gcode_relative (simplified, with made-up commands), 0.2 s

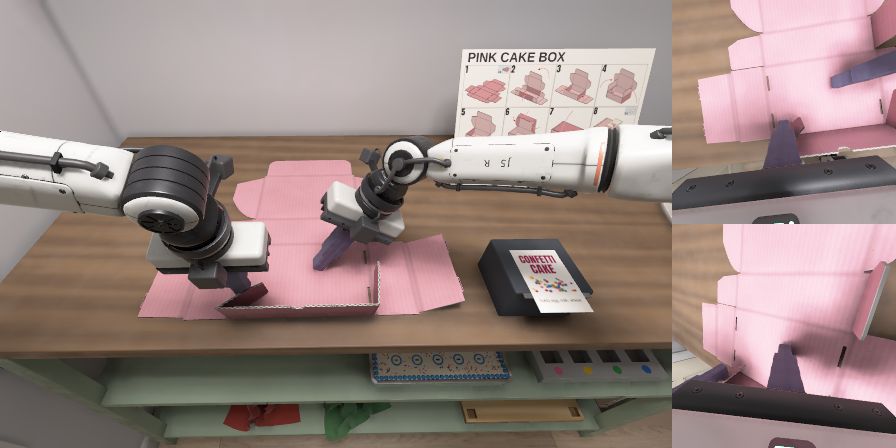R 502 29 877, -1 51 -86, 3 -86 -51, 0. L 423 150 916, 24 1 -97, 4 -100 0, 0. Base. Head 0 46. Camera 149 0 1341, 70 0 -72, 0 -100 0

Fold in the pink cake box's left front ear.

T1 G91 G1 X0.0 Y0.0 Z0.0 A0.0 B0.0 C0.0 S0.4
T2 G91 G1 X-10.9 Y-14.6 Z-5.3 A0.0 B0.0 C0.0 S0.1
